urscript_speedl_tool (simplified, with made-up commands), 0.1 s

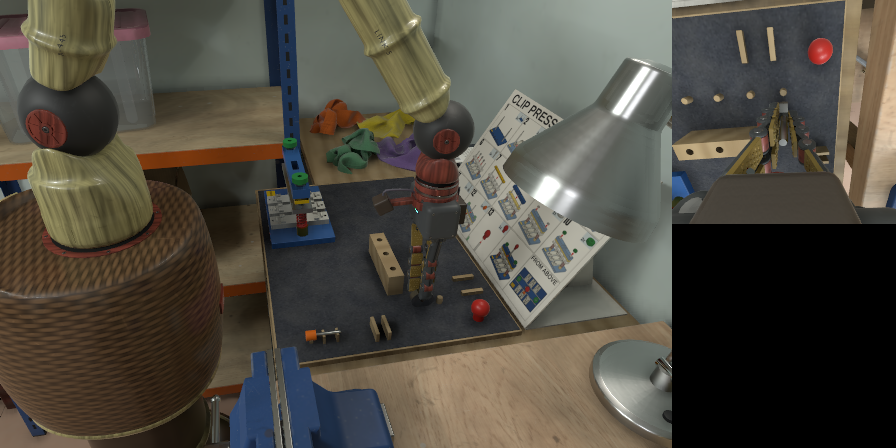R 149 536 631, 0 100 0, 15 0 -99, 12. Camera 551, 0 55 84, 100 0 0

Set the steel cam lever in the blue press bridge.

speedl(in_tool([-0.005, -0.010, -0.109, 0.00, 0.00, 0.00]), a=5)
rq_move(254)
